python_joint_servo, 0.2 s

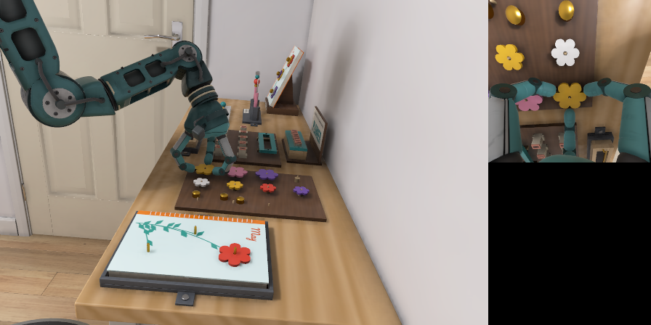R joints -30 11 100 -38 -95 -116, 439 132 17, 0 0 -100, -74 67 0, 48, tips 0 -32 136, 28 16 137, -28 16 137. Torso joints 684. Camera 407 -625 371, 14 91 -40, 99 -12 9
arm.servo_j([-0.530, 0.185, 1.740, -0.662, -1.656, -2.022])
arm.gripper.move(0.048)
arm.move_thumb(0.000, -0.032, 0.136)
arm.move_index(0.028, 0.016, 0.137)
arm.move_middle(-0.028, 0.016, 0.137)
torso.move(0.684)

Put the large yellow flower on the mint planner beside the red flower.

arm.servo_j([-0.530, 0.184, 1.742, -0.662, -1.656, -2.021])
arm.gripper.move(0.046)
arm.move_thumb(0.000, -0.030, 0.136)
arm.move_index(0.026, 0.015, 0.137)
arm.move_middle(-0.026, 0.015, 0.137)
